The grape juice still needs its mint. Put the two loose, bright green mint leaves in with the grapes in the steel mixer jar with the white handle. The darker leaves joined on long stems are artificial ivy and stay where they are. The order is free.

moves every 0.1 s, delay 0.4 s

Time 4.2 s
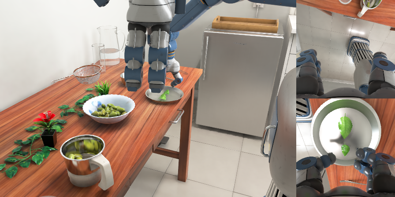C526 R520615529500600500410500543037t500469608i515529609m485529609e571516493 L499532351500600500514500599115t500572616i515429617m485429617e571449344

R500506500t500504500i500495500m500495500
hold
Rt500504501i500495500m500495500 L500500500
Rt500504501i500495500m500495500
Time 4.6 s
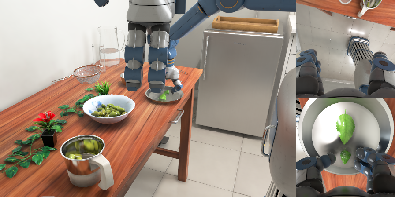C526 R520623529500600500409500542037t500469608i515529609m485529609e570523493 L499532351500600500514500599115t500572616i515429617m485429617e571449344

Rt500504501i500495500m500495500
Rt500504501i500495500m500495500
Rt500504501i500495500m500495500
Rt500504501i500495500m500495500
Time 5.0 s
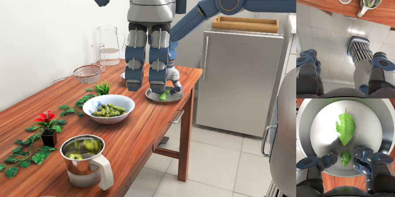C526 R520624529500600500409500542030t500473607i515525609m485525609e570524493 L500532351500600500514500599115t500572616i515429617m485429617e571449344

Rt500504501i500495500m500495500
Rt500504501i500494500m500494500
Rt500504501i500494501m500494501
Rt500504501i500493502m500493502
